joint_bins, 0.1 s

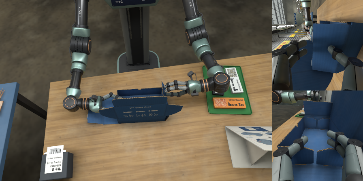R joints 41 10 41 89 -96 -15, 608 -104 86, 1 99 -14, 99 1 11, 44, tips 0 -31 146, 12 30 146, -12 31 147. L joints 35 15 65 90 -99 -80, 587 135 150, -1 -97 -24, -1 24 -97, 49, tips 0 33 146, 12 -33 146, -12 -33 146. Torso joints 661. Base. Camera 952 6 922, -44 -3 -90, 5 100 -5

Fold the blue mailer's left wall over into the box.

128 128 128 128 128 128 87 128 128 128 128 128 128 128 127 127 128 128 128 128 128 128 100 128 128 128 128 128 128 128 128 128 128 128 128 128
